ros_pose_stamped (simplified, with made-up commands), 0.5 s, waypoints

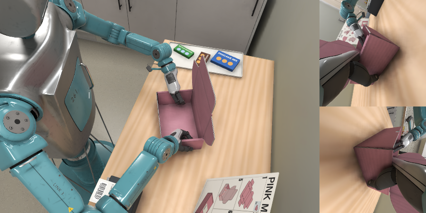R 534 -114 25, 69 -8 -72, -1 99 -12, 3, tips 14 42 124, 20 60 123, 4 60 123. L 507 125 22, 42 -6 -91, -13 98 -13, 12, tips 16 -40 122, 21 -66 124, 4 -68 124. Base. Camera 419 -512 848, 0 58 -81, 100 0 0
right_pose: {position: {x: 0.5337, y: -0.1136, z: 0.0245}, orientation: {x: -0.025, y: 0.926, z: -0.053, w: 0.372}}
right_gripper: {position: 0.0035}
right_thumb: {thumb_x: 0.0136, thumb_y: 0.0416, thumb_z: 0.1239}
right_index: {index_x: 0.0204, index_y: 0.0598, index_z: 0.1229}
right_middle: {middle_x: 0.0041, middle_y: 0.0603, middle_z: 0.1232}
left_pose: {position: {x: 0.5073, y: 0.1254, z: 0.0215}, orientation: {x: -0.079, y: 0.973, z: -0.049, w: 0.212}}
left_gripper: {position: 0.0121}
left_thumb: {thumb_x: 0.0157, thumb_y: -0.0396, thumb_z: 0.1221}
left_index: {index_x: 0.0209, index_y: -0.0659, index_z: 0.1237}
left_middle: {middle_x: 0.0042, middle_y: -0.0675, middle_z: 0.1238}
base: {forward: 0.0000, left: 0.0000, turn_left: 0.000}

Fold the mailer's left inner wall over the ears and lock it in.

right_pose: {position: {x: 0.5318, y: -0.1148, z: 0.0136}, orientation: {x: -0.027, y: 0.927, z: -0.058, w: 0.371}}
right_gripper: {position: 0.0000}
right_thumb: {thumb_x: 0.0192, thumb_y: 0.0736, thumb_z: 0.1072}
right_index: {index_x: 0.0199, index_y: 0.0486, index_z: 0.1182}
right_middle: {middle_x: 0.0049, middle_y: 0.0540, middle_z: 0.1207}
left_pose: {position: {x: 0.5080, y: 0.1190, z: 0.0223}, orientation: {x: -0.074, y: 0.974, z: -0.037, w: 0.212}}
left_gripper: {position: 0.0000}
left_thumb: {thumb_x: 0.0194, thumb_y: -0.0637, thumb_z: 0.1102}
left_index: {index_x: 0.0206, index_y: -0.0580, index_z: 0.1212}
left_middle: {middle_x: 0.0042, middle_y: -0.0636, middle_z: 0.1225}
base: {forward: 0.0001, left: 0.0000, turn_left: 0.000}
